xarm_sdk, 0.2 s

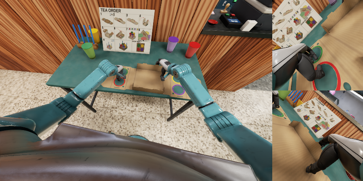R 644 -64 33, 30 15 -94, 84 43 34, 83, tips 15 -2 124, 21 96 125, 4 96 125. L 552 210 -5, 1 0 -100, -100 -3 -1, 11, tips 17 -28 106, 18 -65 107, 6 -44 69. Base. Camera 146 13 533, 50 10 -86, 20 -98 0
right.set_servo_cartesian([644.1, -63.7, 32.7, 160.3, 0.1, 117.3])
right.set_gripper_position(736)
right.move_thumb(15.0, -2.1, 124.3)
right.move_index(20.9, 96.0, 125.4)
right.move_middle(3.8, 96.0, 125.3)
left.set_servo_cartesian([551.6, 210.0, -4.7, -179.7, -0.2, -88.3])
left.set_gripper_position(99)
left.move_thumb(17.3, -28.1, 106.1)
left.move_index(17.7, -65.1, 107.2)
left.move_middle(6.5, -43.6, 69.2)
base.move(0.0, 0.0, 0.0)

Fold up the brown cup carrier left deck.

right.set_servo_cartesian([644.2, -63.7, 26.9, 159.9, 0.1, 117.2])
right.set_gripper_position(745)
right.move_thumb(16.1, -2.2, 124.0)
right.move_index(20.8, 95.4, 125.4)
right.move_middle(3.9, 96.2, 125.3)
left.set_servo_cartesian([551.4, 210.6, -7.8, -180.0, -0.1, -88.3])
left.set_gripper_position(0)
left.move_thumb(17.3, -33.1, 104.1)
left.move_index(18.9, -57.5, 104.4)
left.move_middle(6.5, -43.6, 65.4)
